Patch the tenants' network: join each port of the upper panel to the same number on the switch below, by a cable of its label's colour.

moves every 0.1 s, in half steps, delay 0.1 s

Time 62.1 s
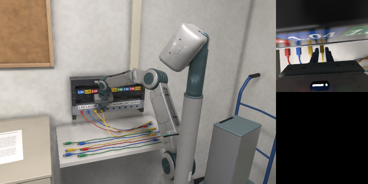C516 R452632574484590540593500537021e526557496

R519472486500506500500
R546474485500520500500
R574486489499538498500
R596502496499552498500
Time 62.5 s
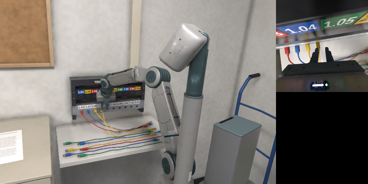C516 R458627572488590541596500528021e528553492

R604516500500558500500
R609524502500560500500
R607526505499560498500
R605526506499560498500e512496497
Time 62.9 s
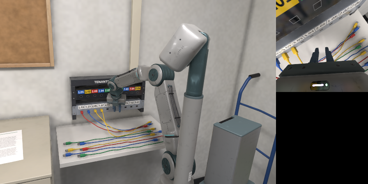C516 R480630572505590543599500486021e531549485

R605526506500560500500
R609526504498562501500
R607526503500562500500
R605532506499560498500
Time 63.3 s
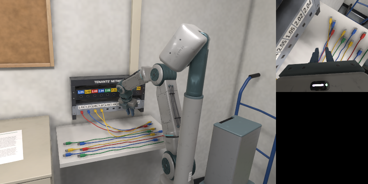C516 R502636572523591536584500445021e533548484

R603536504499558498500
R595542504498558501500
R584548503500554500500
R566548504500544500500
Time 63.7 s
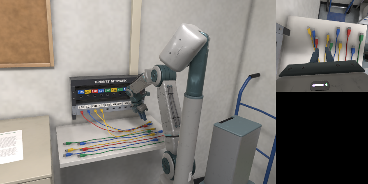C516 R523644573536591523554500416021e534550488

R550546500500532500500
R534536501500518500500
R521526500
R511512501
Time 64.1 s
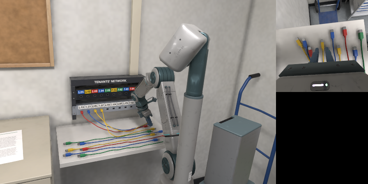C516 R532652573539591515536500407021e534553494

R504504499500500500500
hold
R498500501
hold
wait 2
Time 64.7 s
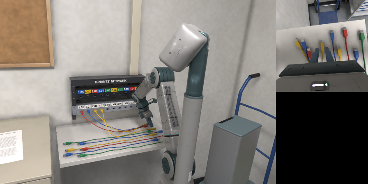C516 R533653573539591515536500407021e534553494

R481504493500500500492
R462510484
R445518476e482506501
R443524476
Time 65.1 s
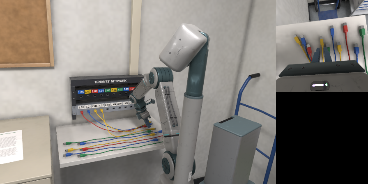C516 R528655571539591515536500407013e532554494

R462528484
R483528492
R498518499
R500506500500500500486
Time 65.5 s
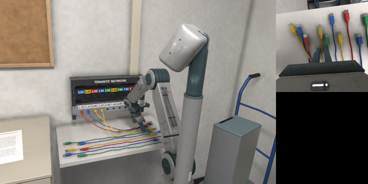C516 R521660568540591515536500407013e529556495

hold
hold
R501500502
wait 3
R501490502
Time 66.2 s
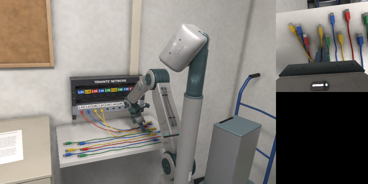C516 R521661569540591515536500407003e528556496

R499480504
R495486512
R493500519
R494512516
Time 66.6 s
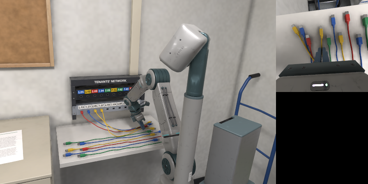C516 R521658570540591515536500407003e529556495

R498512507500500500511
hold
hold
R500500500
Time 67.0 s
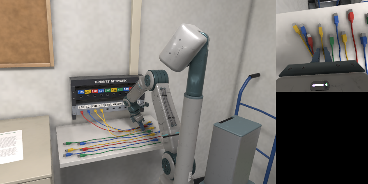C516 R520660572540591515536500407014e528557497

R500498500
R501486502
R505474503500500500508
R526470509
R546476516500502500500
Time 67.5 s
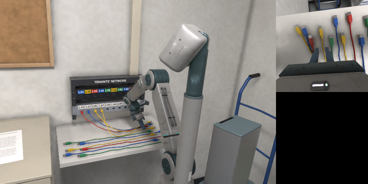C516 R521657572540591515536500407022e528557497

R554484520
R549492519500502500500
R535496515
R526498509
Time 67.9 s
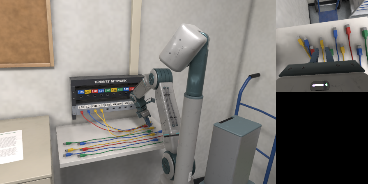C516 R531654576540591515535500406022e532555496

hold
hold
hold
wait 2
R509516502500496500500
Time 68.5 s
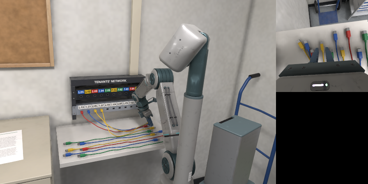C516 R533653577540591515535500406022e534555497

R515530502500492500500
R515536502e510506514
R507528502e506506513
R502518501500498500500
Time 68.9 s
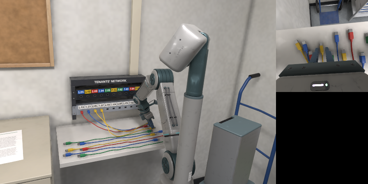C516 R535658577539591516538500407022e534556498

R500506500500498500478
hold
hold
hold
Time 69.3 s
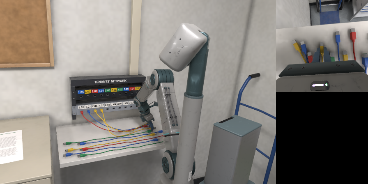C516 R536660577539591516539500408010e535557499

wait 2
R489486497
R473466493
R448442486
R430428480500498500500
R417426478499488502500
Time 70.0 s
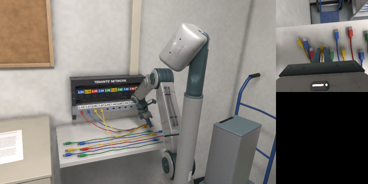C516 R530654576539591516539500408010e533555496

R414432476499474502500
R424446480497456505500
R434458481496444507500
R441466483494438508500
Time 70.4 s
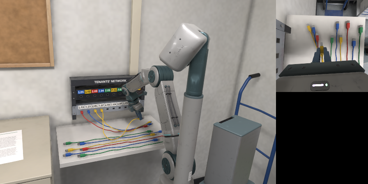C516 R513640571534591522555500416010e532550489

R439468484491438507500
R439468484491438505500
R439468484491438505500
R439468484493438504500
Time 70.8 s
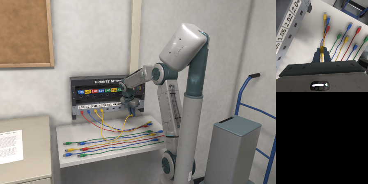C516 R501633568518594529585500448010e535546483

R437468484492438502500e515498500
R439468484491440496500
R442468485491440490500
R444470485495444481500
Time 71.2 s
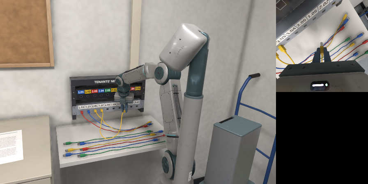C516 R488627565505596528599498490010e537546483

R446472484501448468500
R448476486509458458500
R446474484517468451500
R444472485523478448500
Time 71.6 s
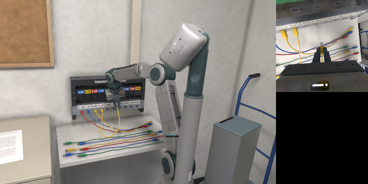C516 R477621562514594530594478527010e531549485

R440468486528486446500
R440470486530492446500
R439470484530494446500
R439470484530494444500
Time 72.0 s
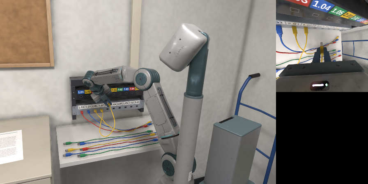C516 R464614559542576549574440530010e513555485

R439470484530492444500
R440470486530492444500e409570488
R441472490528492444500e411574479
R441478496526492445500e412576467
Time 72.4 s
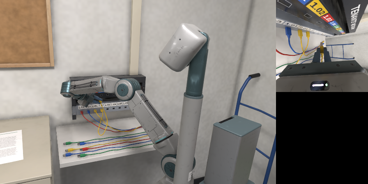C516 R451608556564543564543411517010e493568483

R440482500525492447500e419578463
R446494513519494457500e434582481
R454508528512494470500
R469514532506496484500
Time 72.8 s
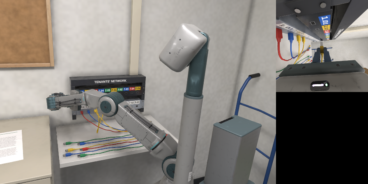C516 R439604556569507572508400503010e476585477

R484514525
R494508516
R500504508500500500500
hold
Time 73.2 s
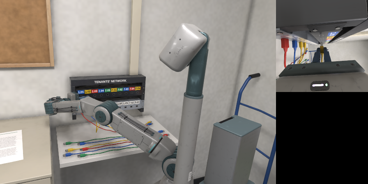C516 R434607561569500573500400501010e472595479

hold
R500500500
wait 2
R501498502502500499500
R500494506
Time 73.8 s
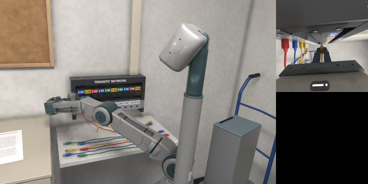C516 R434607561569500573500400500010e472595479

R499496511
R497498511
R495500512
R496498514
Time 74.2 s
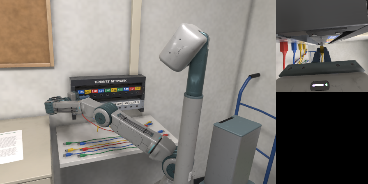C516 R434606563569500573500400500010e471597480

R497500513
R496500509
hold
R499502504
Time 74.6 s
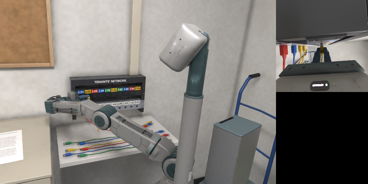C516 R433606565569500573500400499010e470601482

hold
hold
R496500509
R494500516498496501500
R495502518500496500500
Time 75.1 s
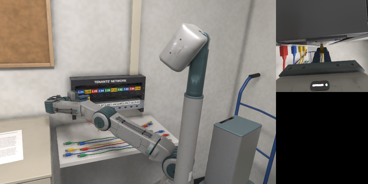C516 R433606566569500573500400500010e470603482

R494502516
R493502519
R492502517500496500500
R494502514
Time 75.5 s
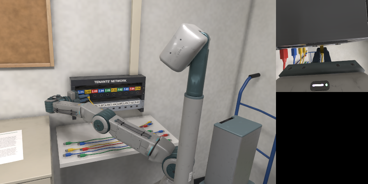C516 R432606567569499573500400499010e469607483

hold
hold
R497502505500496500500
R499502498500498500500
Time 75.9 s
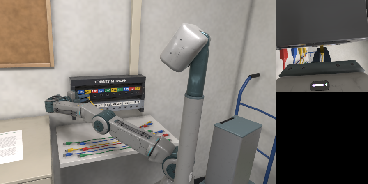C516 R432606567569500573500400499010e469608483

R501502498
R501502498
hold
hold
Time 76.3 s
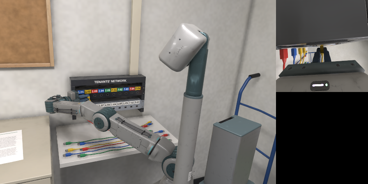C516 R432606567568499573500400499010e470604483

hold
R500502500498502501511
hold
R502502499
hold
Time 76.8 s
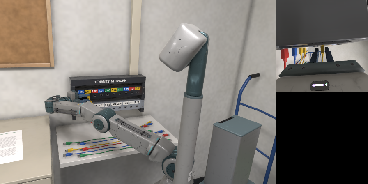C516 R432606567568500573500400500021e470606483

R499498498
R487496485
R479488469
R483470447496502509500
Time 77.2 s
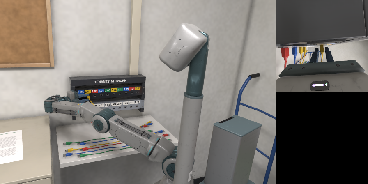C516 R431605565568500573500400500021e469606482

R497456437491504521500
R525456447486506537500
R550478471478506548500
R567502496474508555500
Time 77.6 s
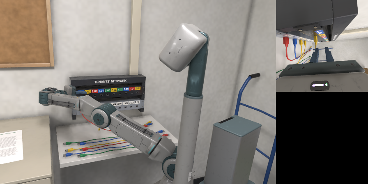C516 R432598554569518570519402507021e470597477

R569520508473510558500
R563532517470510556500
R562534522470508556500
R563534524470506556500e607424532
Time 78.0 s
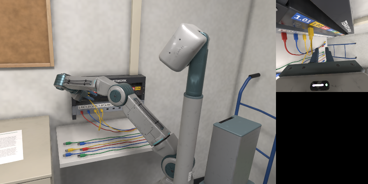C516 R446603556557557559556420522021e488572480

R560534522470506556500
R560534522470508554500
R558532523472512554500
R557532524473518553500
